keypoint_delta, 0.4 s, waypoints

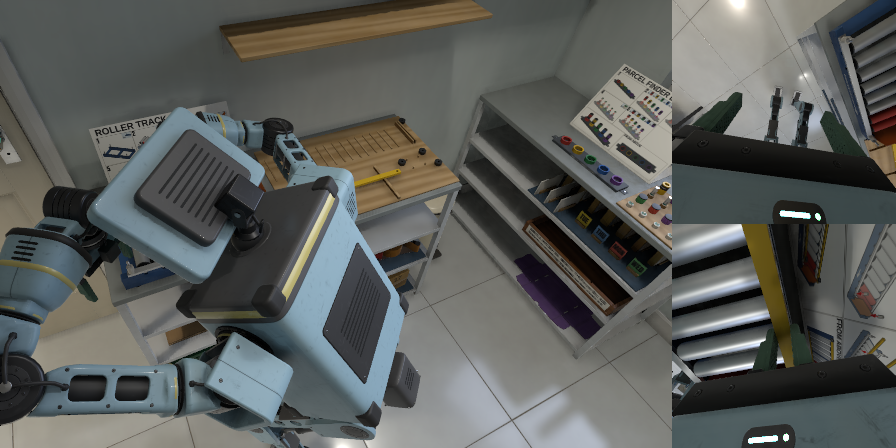R -409 1013 1007, 0 100 0, -44 0 90, 19. L -428 815 543, 0 100 0, 31 0 95, 110. Base. Camera 1880, 5 75 66, 100 -7 0

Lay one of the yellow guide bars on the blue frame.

R500506501495500506503500489 L500500500 B500500500
